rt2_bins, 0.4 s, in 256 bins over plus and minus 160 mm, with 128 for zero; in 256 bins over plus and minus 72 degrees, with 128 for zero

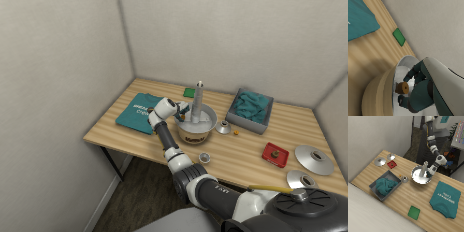R 582 -303 146, -10 -36 -93, 80 -58 14, 19, tips 12 23 124, 16 69 125, 6 45 63, -10 43 56, -22 42 51. Base. Head -23 46. Camera 67 -34 751, 64 -27 -72, -39 -92 0

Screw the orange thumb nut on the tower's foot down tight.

0 127 129 127 118 134 200 200 129 127 128 127 130 128 128 128 134 128 126 133 128 126 131 128 128 128 128 128
